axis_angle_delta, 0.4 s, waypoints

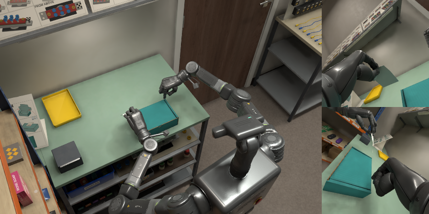R 640 -155 992, 9 31 -95, 28 90 33, 0, tips 21 44 80, 17 47 124, 6 43 74, -10 40 66, -22 38 59. L 602 73 1059, 88 -10 -47, -46 5 -88, 0, tips 16 -44 123, 21 -52 126, 8 -54 124, -11 -46 119, -27 -50 109. Base. Camera -277 551 2360, 50 -37 -78, -58 -81 2

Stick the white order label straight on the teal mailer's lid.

right position: -0.1 -0.1 0.1; rotation: 0.65 -0.61 -0.46 0.1; thumb: 0.0 0.0 0.0; index: 0.0 0.1 0.0; middle: 0.0 0.0 0.0; ring: 0.0 0.0 0.0; little: 0.1 0.0 0.0
left position: -0.3 -10.4 -1.0; rotation: -0.11 -0.99 -0.07 4.9; thumb: 0.4 -3.1 -1.9; index: -0.3 2.4 -1.3; middle: -0.3 1.5 -0.9; ring: 0.0 0.0 0.0; little: 0.0 0.0 0.0
base: 0.0 0.0 0.0
